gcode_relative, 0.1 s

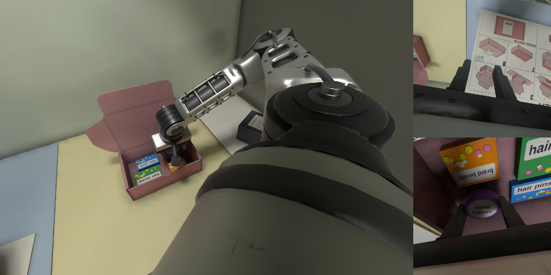R 386 -350 41, 32 -20 -93, 53 85 0, 57. L 407 163 262, 28 -20 -94, 57 82 0, 40. Base. Head -60 45. Camera 81 -70 503, 35 -61 -71, -87 -50 0

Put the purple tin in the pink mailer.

T1 G91 G1 X0.7 Y0.2 Z-5.1 A-0.1 B0.1 C0.0 S71.8
